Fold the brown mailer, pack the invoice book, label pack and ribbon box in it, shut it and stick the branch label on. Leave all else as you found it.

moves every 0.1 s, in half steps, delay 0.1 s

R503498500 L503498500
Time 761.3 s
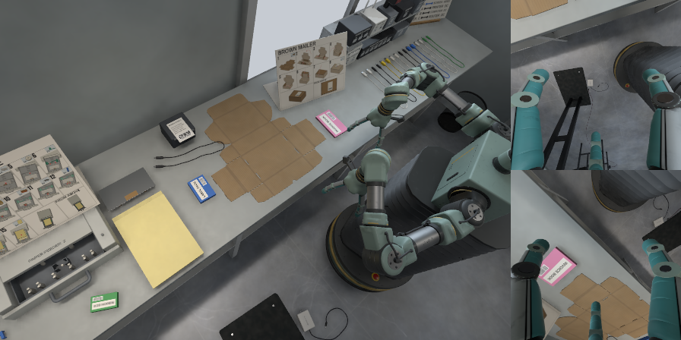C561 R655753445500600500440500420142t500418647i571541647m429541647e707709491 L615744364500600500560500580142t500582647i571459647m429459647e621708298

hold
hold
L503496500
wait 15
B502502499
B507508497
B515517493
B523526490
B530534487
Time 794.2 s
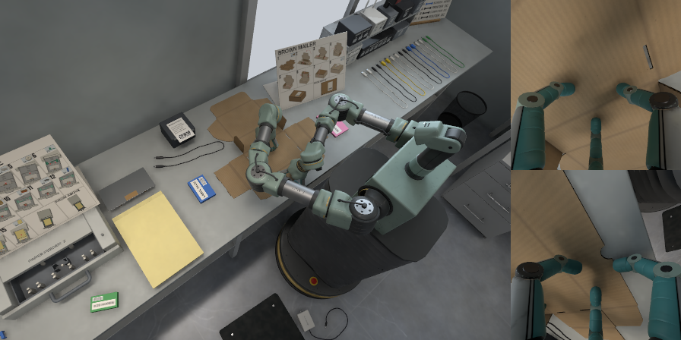C561 R575794406486597518462511408047t500470633i530518635m475514632e616731458 L544793444500600501421501439069t500542646i537479645m463479645e533739375

R494486511i484492495
R493482513i484491493 Lm496495501
R493478513i483491492
Ri483490491 Li501497502
Ri482490490 Lt500503500i502497502
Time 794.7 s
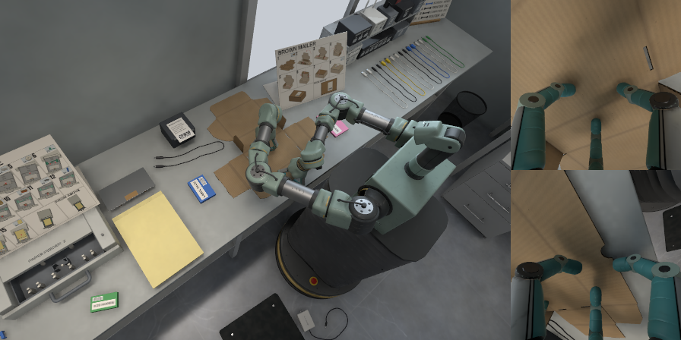C561 R575793407486597518462512408047t500470633i530518636m475514632e616729458 L544793444500600501421501439070t500543646i535478645m461478646e533739375

Ri482490489 Li503497502m499496501
Ri482490489 Li504497502
Ri500500499 Li505497502m501497501
Ri510505506 Li505497502
Ri512506507 Li506497502m502497501
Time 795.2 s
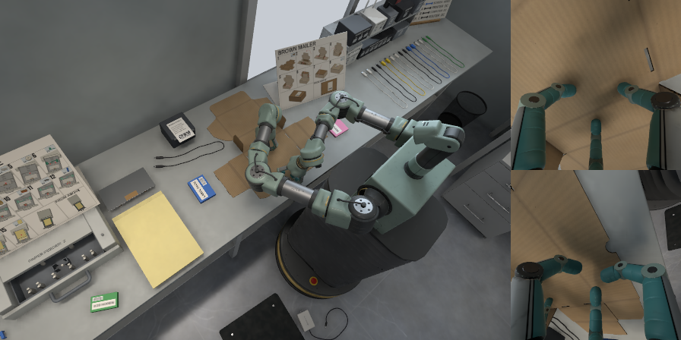C561 R573791408485597519462512408034t500470633i513508626m475514632e616728458 L544793444501600501421501439071t500544645i534479645m460477645e533739374

Lt500501500i507497502m502498501
R503498500i505502502 Lt500501501m503498501
Li508496502
Ri501501500 Lt500500501m504499501
Li509496502
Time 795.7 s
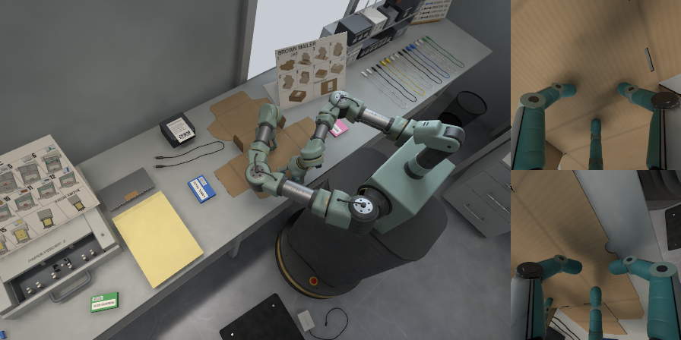C561 R574791408485597519462512408043t500470633i526514633m475514632e616728458 L543793444500600501421501439071t500544645i535479645m460477646e533739374

Lm505500501
Li510496502
Lt500499500
Li510496502m506501500
R504498496499500499500 Li511496502
R510498487496500496500 L506528494m506501500
R517504478494500494500 L506530494i511496502m506502500
R523512469490500493500 Li511496502m506502500
R523522472490500493500 L507532493i512496502m507502500
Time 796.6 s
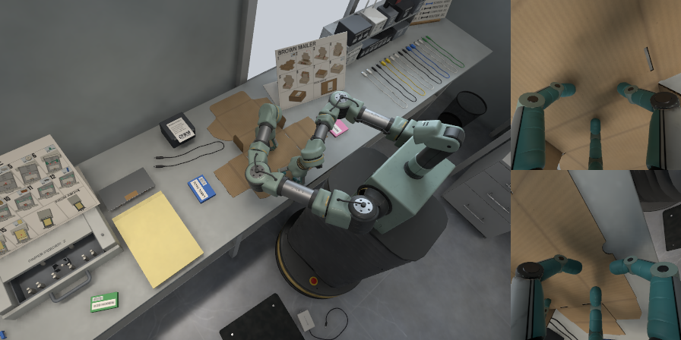C561 R575791407486597518462511408043t500470633i526515633m475514632e616729458 L543793444500600501421501438071t500544645i536479645m461477646e533739374

R516528482489500491500 Lt500498500
R504528496 L506534492m507503500
R494522508493500496500
R487512518 Li512495503
R486504522500500500500 Li513495503m508503500
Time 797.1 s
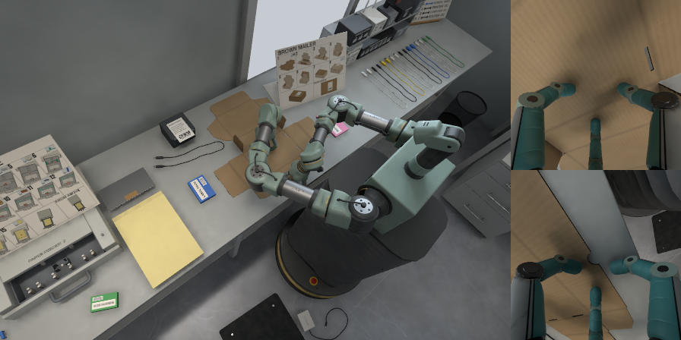C561 R577796403491599512462508408043t500470633i526515633m475514632e616734457 L543793444500600501421501438071t500544645i536479645m462477646e533739375

R484500524507500504500 L507534490t500497501m508504500
R484496521513500510500i501500501 L509534489
R487492518517500514500 L510534487
R488490517522500517500 L513534485t500497500i514495503
R490488515525502520500 L514534483
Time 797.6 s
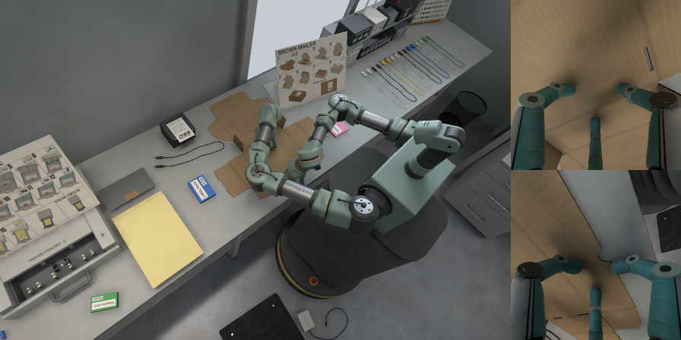C561 R575796407488598515462510408045t500470633i528516632m475514632e617732458 L543793444500600501421500439068t500543646i536478645m465479646e533739375

R491488514529502522500i495497500 L513534482i515495503
R493486510528502523500i492496500 L513534482i517495503m503501499
R494484508528500523500i489494499 Li519495503
R494480508527500522500i487493498 Li521495503m502501500
R494478508524500519500i485492497 Li523495503m497499500
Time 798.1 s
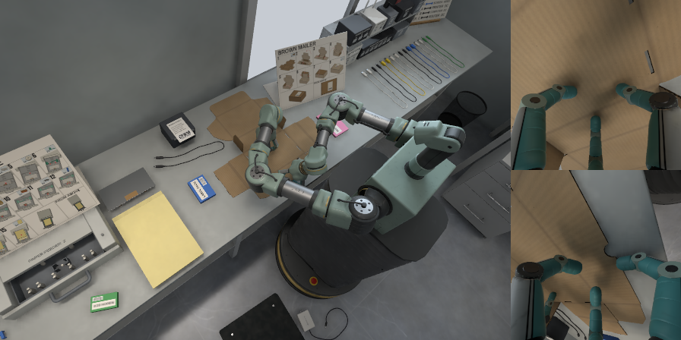C561 R574793408477593530460519410050t500470633i535520635m475514632e613726454 L544793443500600501421501439062t500541645i531478645m467480645e533739374

R493474510i482490495 Lt500500501i524495503m496498501
R491472511i480488494 Li526495503m495498501
R490470515501502501500i478487492 Lt500501501i527496503m495498501
R487468518494502497500i476487491 L509534492i528496502m494497501
R484468524490502493500i474486489 L507534493
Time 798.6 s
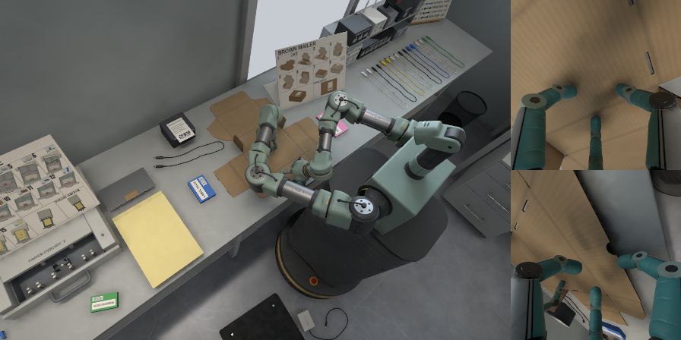C561 R574788408471588538459524412051t500470633i537521636m475514632e611721451 L544793443500600501421500439064t500541645i532478645m466480645e533739374

R480468528485502490500i474485488 L506534494t500502500i528495501m495497500
R476470532483502488500i473485487 L504534496i526494501
R473472538482502487500i475486488 L503534497m495497500
R477482531483502488500i478488490 L501534499t500502501m496498501
R491492514487500490500i487493496 L500532500m496498501
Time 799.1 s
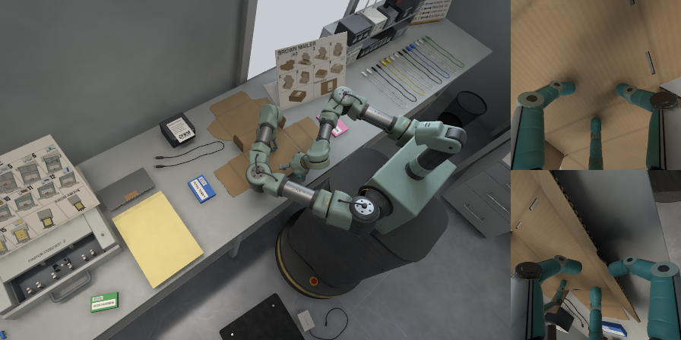C561 R573783409477593529461519410042t500470633i525514629m475514632e614719456 L544793443500600501421501439069t500542645i538480645m463479645e533739374

R512502486489500491500i504502505 L499532501t500502501i522493501
R526510469i514508510 L497532500
R540520467497500500500i517510509 L499532499i518493502
R558532474503500503500 L500532500i516493502m494498502
R574538495507500507500i507504502 Li514494502
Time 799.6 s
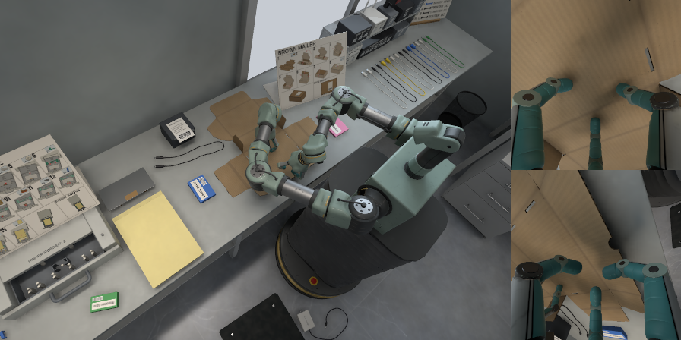C561 R573783409483596522461514409038t500470633i519511630m475514632e615721458 L543793444501600500421501438072t500542645i544480645m464478645e534739375

R583540520510500507500 L501534499t500501501i508493502m497500501
R588536545510500507500 Lt500496500i494499501m504503500
R587532563510500507500 Lt500492499i486502500m509506499
R573524560508500506500 Lt500490498i483504499m512508497
R547516543
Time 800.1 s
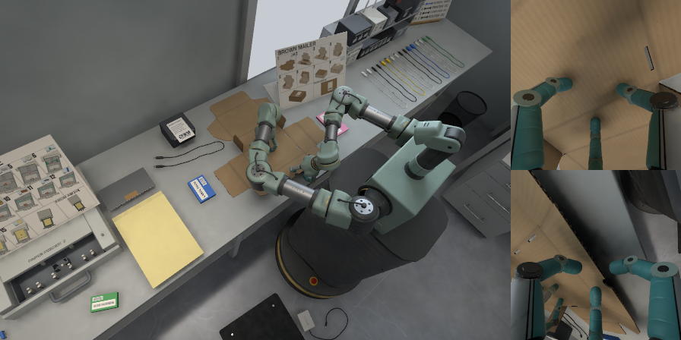C561 R586789411479594527460517410043t500470633i526515632m475514632e619725463 L543793445501600500421501439073t500542645i545480645m464478645e534739376

L500532497i483504500m507504499
R508502509 Lt500497501i487503501m498499501
Lt500500501i490501501m494497502
Lt500502501i492500501m493496501
Lt500503501i493500501m493496501
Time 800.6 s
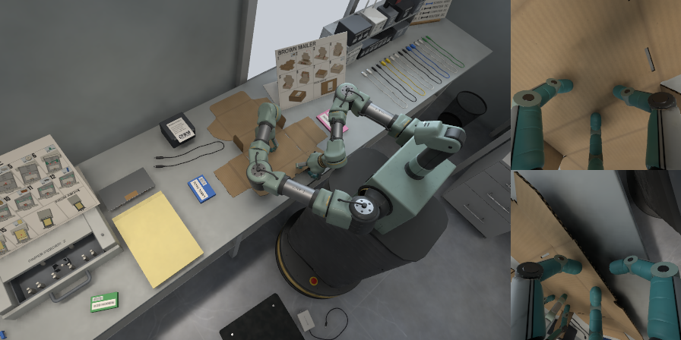C561 R593792418477593530460519410043t500470633i526515632m475514632e622725467 L544793444502600499421501439060t500537644i543479645m473485643e534739376

Li494499502m493496502
Lt500504502
R497500503 Li495498502m494497502
hold
Lm494496502
Li496498502
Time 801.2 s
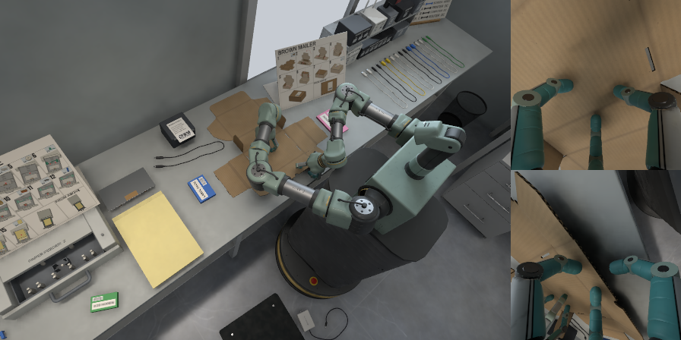C561 R593792418477593530460519410043t500470633i526515632m475514632e622725467 L544793444502600499421501439063t500537644i543480645m470483644e534739376

Lt500505502
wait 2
R504504521 L499530499t500505501
R504506541 L500530497
R498502552497500497500 L500528494
R489496552493500496500 L502528493i496497502
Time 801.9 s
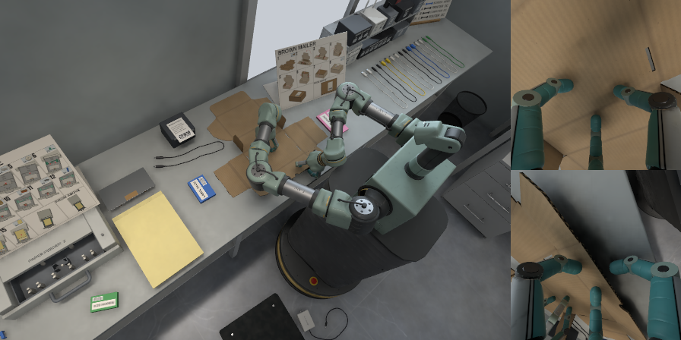C561 R593792420477593530460519410043t500470633i526515632m475514632e624725469 L544793444501600499421501439064t500538644i543480644m470483644e534739376

R485484539489500491500 Lm494496502
R484474529483500488500
R486466522480500486500
R483462522480500486500
R481462527482500487500
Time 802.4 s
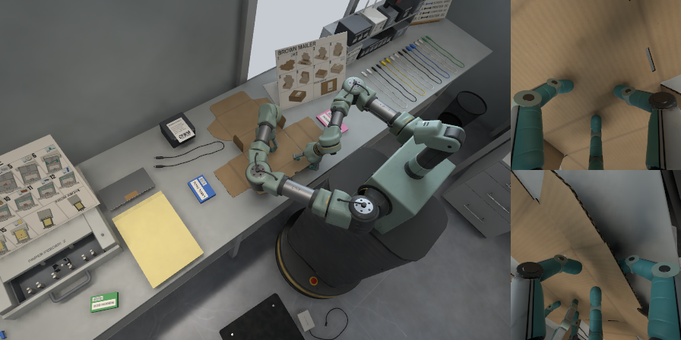C561 R591790427482596523461515409045t500470633i527516633m475514632e631725476 L544793444501600500420501439064t500538644i542480644m469482644e533739375

R477462531485500490500i497498499
R471464536490500493500
R468466542i495497498
R464474546i494496497
R463480550i493496497
